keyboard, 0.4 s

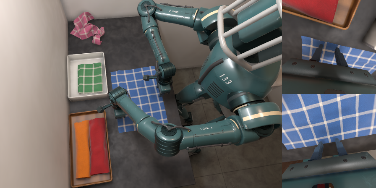R 159 1023 491, -2 100 1, -21 -1 98, 40. L -48 1029 367, -1 100 0, -20 0 98, 40. Camera 1063, 5 91 42, 100 -6 0

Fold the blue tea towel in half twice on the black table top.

L> a7 f1 w41
